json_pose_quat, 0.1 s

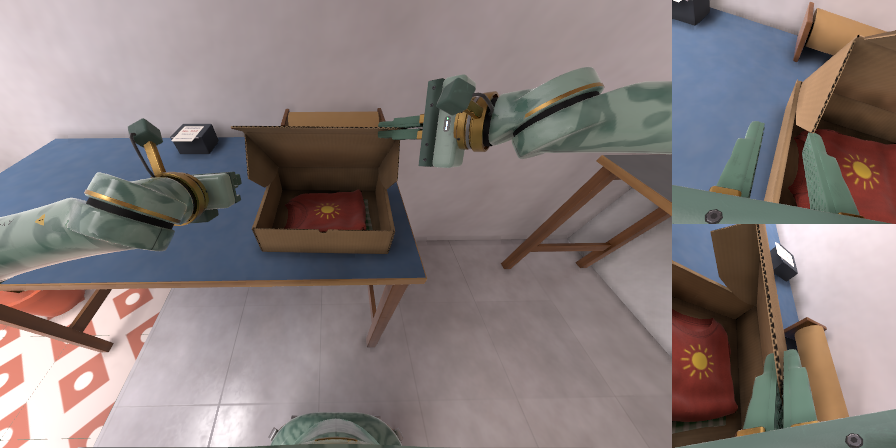R 550 -86 1109, 60 71 -36, 51 -1 86, 3. L 521 213 1023, 88 2 -48, 5 -100 5, 33. Base. Head 0 49. Camera 178 0 1291, 66 0 -75, 0 -100 0
{"right": {"position": [0.550, -0.086, 1.109], "rotation": [0.083, 0.434, 0.700, 0.561], "gripper": 0.003}, "left": {"position": [0.521, 0.213, 1.023], "rotation": [0.011, 0.858, 0.034, 0.512], "gripper": 0.033}, "base": [0.000, 0.000, 0.000], "head": [0.001, 0.851]}

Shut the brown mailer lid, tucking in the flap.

{"right": {"position": [0.549, -0.087, 1.108], "rotation": [0.102, 0.415, 0.695, 0.578], "gripper": 0.000}, "left": {"position": [0.517, 0.234, 1.032], "rotation": [0.007, 0.886, 0.029, 0.463]}}
